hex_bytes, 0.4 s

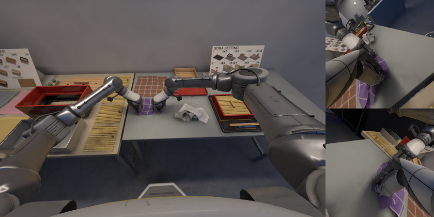R -27 616 501, -5 100 1, -97 -4 -24, 5, tips 17 39 134, 25 61 135, 7 61 136, -11 62 132. L -179 600 497, 0 100 4, -100 0 9, 0, tips 18 -47 133, 25 -62 136, 7 -60 135, -11 -55 131. Base. Head -3 50. Camera 1453, 0 77 64, 100 0 0

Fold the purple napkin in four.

803809813800800800FFF8128CD7AA7F07887D37FF7A67E48007C1800800800800800800800FFF800800800800800800800800800800800800800800800800800
